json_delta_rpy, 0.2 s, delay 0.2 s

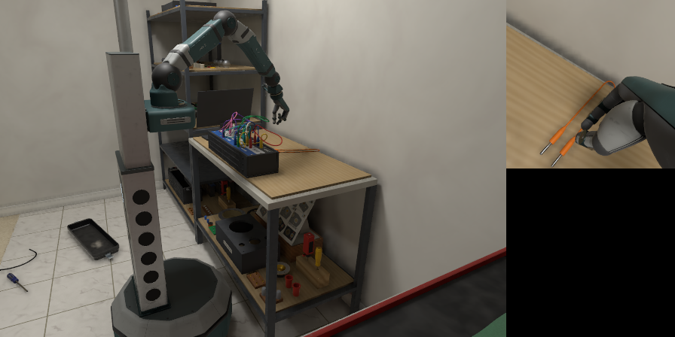R 641 167 959, -27 18 -95, 95 -9 -29, 0, tips 15 37 124, 16 57 125, 6 44 74. Base. Camera -204 -1337 1339, 40 85 -35, 91 -43 0

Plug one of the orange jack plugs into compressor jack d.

{"arm": {"position": {"x": -4.7, "y": -0.6, "z": -36.2}}}
